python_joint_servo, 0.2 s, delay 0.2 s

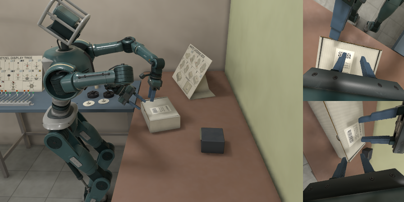R joints 102 16 -120 133 -140 99 30, 412 -85 147, 78 -16 -61, 63 13 77, 42. L joints 97 6 -103 69 -65 85 -110, 470 -17 151, -24 -5 -97, -18 98 -1, 43. Torso joints 387. Base. Camera 438 -1432 872, 2 88 -47, 100 -5 -4
right.servo_j([1.773, 0.283, -2.094, 2.313, -2.437, 1.723, 0.515])
right.gripper.move(0.042)
left.servo_j([1.695, 0.112, -1.805, 1.207, -1.139, 1.482, -1.922])
left.gripper.move(0.043)
torso.move(0.387)
base.move(0.000, 0.000, 0.000)

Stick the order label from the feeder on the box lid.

right.servo_j([1.880, 0.452, -2.086, 2.372, -2.412, 1.641, 0.402])
right.gripper.move(0.062)
left.servo_j([1.794, 0.383, -1.799, 1.526, -1.173, 1.483, -1.871])
left.gripper.move(0.061)
